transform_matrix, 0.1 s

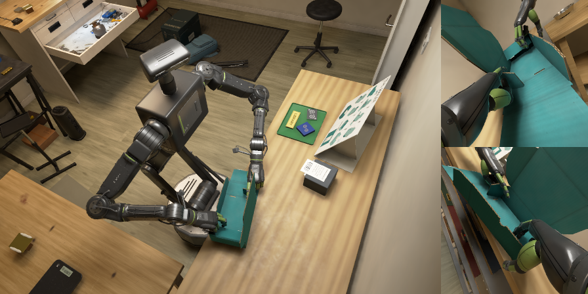R 359 -322 902, 13 4 -99, 81 56 13, 62, tips 15 9 125, 23 85 125, 6 87 125, -10 39 65, -21 40 59. L 426 -80 858, 12 -35 -93, -33 87 -37, 0, tips 22 -86 80, 25 -141 99, 6 -40 64, -10 -38 58, -22 -38 54. Base. Camera 751 -705 2138, -36 49 -79, 87 47 -11
right matrix: -0.566 0.815 0.127 0.359 0.824 0.565 0.044 -0.322 -0.036 0.130 -0.991 0.902; gripper: 0.062; thumb: 0.015 0.009 0.125; index: 0.023 0.085 0.125; middle: 0.006 0.087 0.125; ring: -0.010 0.039 0.065; little: -0.021 0.040 0.059
left matrix: -0.937 -0.330 0.115 0.426 -0.349 0.869 -0.352 -0.080 0.016 -0.370 -0.929 0.858; gripper: 0.000; thumb: 0.022 -0.086 0.080; index: 0.025 -0.141 0.099; middle: 0.006 -0.040 0.064; ring: -0.010 -0.038 0.058; little: -0.022 -0.038 0.054
base: 0.000 0.000 0.000

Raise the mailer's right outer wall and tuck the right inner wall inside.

right matrix: -0.659 0.745 0.106 0.357 0.751 0.658 0.045 -0.328 -0.036 0.109 -0.993 0.901; gripper: 0.063; thumb: 0.015 0.008 0.125; middle: 0.007 0.087 0.125; ring: -0.010 0.040 0.067; little: -0.022 0.039 0.060
left matrix: -0.936 -0.335 0.107 0.425 -0.351 0.877 -0.328 -0.077 0.016 -0.345 -0.939 0.847; thumb: 0.022 -0.087 0.078; index: 0.023 -0.135 0.106
